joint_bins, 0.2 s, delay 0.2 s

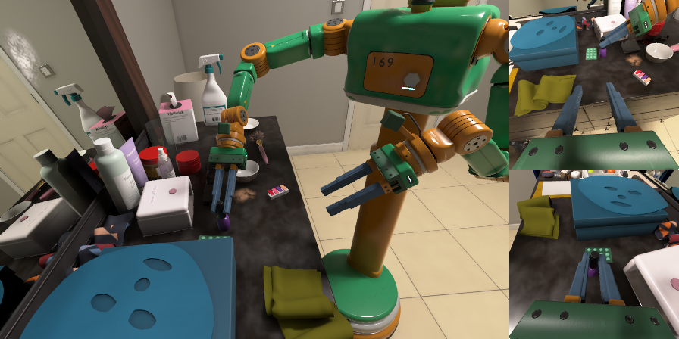R joints 73 55 -103 82 -78 7 -20, 531 -179 61, 70 44 -56, 53 -85 -1, 16. L joints 14 15 -16 121 -138 76 -17, 419 16 112, 53 -63 -56, -76 -65 1, 44. Torso joints 834. Camera 775 170 436, -59 -58 -56, -67 74 -6

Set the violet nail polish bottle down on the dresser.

122 127 135 125 133 130 120 0 128 128 128 127 128 128 128 140 128
